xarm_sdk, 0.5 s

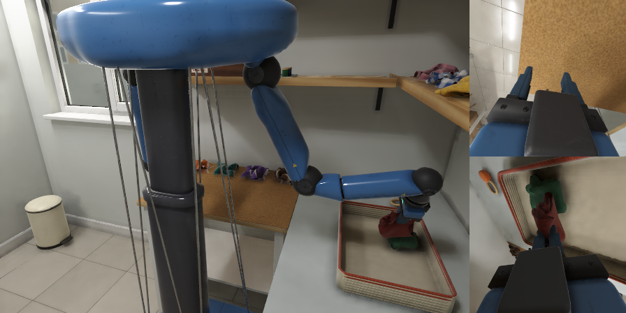R 177 -678 930, 53 4 -85, -84 -6 -53, 11. L 416 360 907, 0 0 -100, 10 -99 0, 60. Base. Camera -774 -432 1460, 88 32 -35, 33 -94 -2
right.set_servo_cartesian([176.8, -678.1, 930.3, -147.9, 0.3, -85.8])
right.set_gripper_position(100)
left.set_servo_cartesian([415.6, 359.9, 907.3, 179.9, 0.1, 5.8])
left.set_gripper_position(544)
base.move(0.0, 0.0, 0.0)

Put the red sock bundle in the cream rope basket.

right.set_servo_cartesian([110.1, -694.5, 920.9, -148.3, 0.1, -88.7])
right.set_gripper_position(57)
left.set_servo_cartesian([415.6, 360.2, 907.2, 179.9, 0.1, 5.8])
base.move(0.0, 0.1, 0.0)
